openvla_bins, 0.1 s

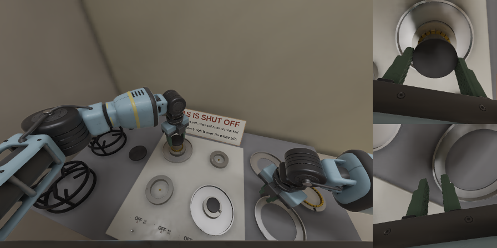R 288 256 457, 0 72 69, 43 62 -65, 20. L -46 72 597, 0 72 69, 76 -45 47, 64. Base. Head 0 44. Camera 552, 0 -73 -69

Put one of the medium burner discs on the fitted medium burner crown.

128 129 128 128 128 128 47 128 131 130 128 128 128 116 128 128 128 128 128
